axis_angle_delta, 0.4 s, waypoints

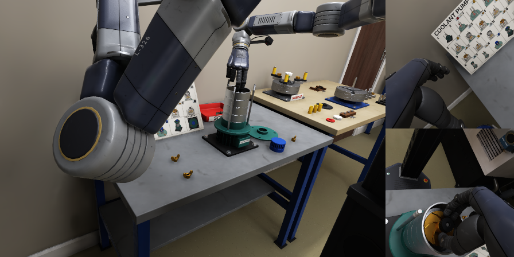R 523 -127 240, 1 0 -100, -84 54 0, 30, tips 15 24 124, 24 69 125, 7 68 125, -10 40 66, -22 39 59. L 383 330 336, 0 0 -100, -100 0 0, 96, tips 15 12 123, 21 -106 124, 4 -106 125, -13 -107 122, -28 -104 102. Base. Camera -221 424 491, 81 -40 -43, -41 -91 8

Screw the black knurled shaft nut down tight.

right position: 0.0 -0.1 0.0; rotation: -0.02 0.01 -1.00 8.1; gripper: 2.1; thumb: 0.0 0.4 0.0; index: 0.0 -0.6 0.0; middle: 0.0 -0.6 0.0; ring: 0.0 0.0 0.0; little: 0.0 0.0 0.0
left position: 0.0 0.0 0.0; rotation: -1.00 0.02 -0.06 0.1
base: 0.0 0.0 0.0
